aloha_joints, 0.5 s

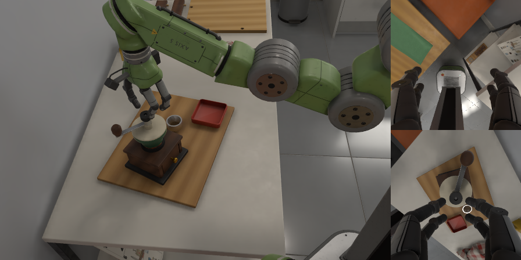R joints 51 19 76 21 112 157 143, 405 -594 225, 0 0 -100, 16 -99 0, 37, tips 18 -26 147, 18 26 147, -18 26 147, -18 -26 147. L joints -30 9 75 25 126 140 -113, 512 -57 146, 0 0 -100, 0 -100 0, 126, tips 18 74 147, 18 -74 147, -18 -74 147, -18 74 147. Torso joints 756. Base. Camera 644 -6 832, -35 -56 -76, -80 59 -7
[-0.531, 0.161, 1.306, 0.433, 2.206, 2.436, -1.974, 1.00, 0.018, 0.074, 0.147, 0.018, -0.074, 0.147, -0.018, -0.074, 0.147, -0.018, 0.074, 0.147, 0.884, 0.335, 1.332, 0.362, 1.956, 2.736, 2.488, 0.29, 0.018, -0.026, 0.147, 0.018, 0.026, 0.147, -0.018, 0.026, 0.147, -0.018, -0.026, 0.147, 0.756, 0.000, 0.000, 0.000]

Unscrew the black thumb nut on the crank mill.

[-0.531, 0.164, 1.312, 0.427, 2.201, 2.443, -1.979, 1.00, 0.018, 0.074, 0.147, 0.018, -0.074, 0.147, -0.018, -0.074, 0.147, -0.018, 0.074, 0.147, 0.884, 0.311, 1.292, 0.407, 2.002, 2.686, 2.537, 0.14, 0.018, -0.016, 0.147, 0.018, 0.017, 0.147, -0.018, 0.017, 0.147, -0.018, -0.017, 0.147, 0.753, 0.000, 0.000, 0.000]
